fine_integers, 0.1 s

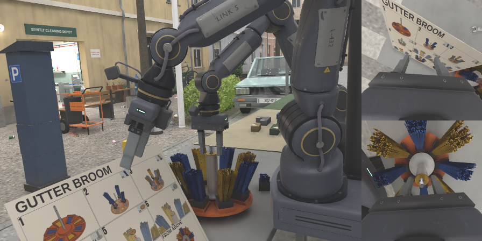R 376 51 197, 0 0 -100, 100 0 0, 48. L 346 462 303, 37 15 -92, 37 -93 0, 66. Base. Camera -47 905 473, 52 -84 -18, -85 -52 -6
37627,5140,19654,22202,22218,-16,4817,34625,46170,30274,-29488,-5684,-6103,6602,0,0,0

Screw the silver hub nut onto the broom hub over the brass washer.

37645,5060,20777,22199,22222,6,4817,34619,46156,30280,-29484,-5682,-6104,6602,0,18,4
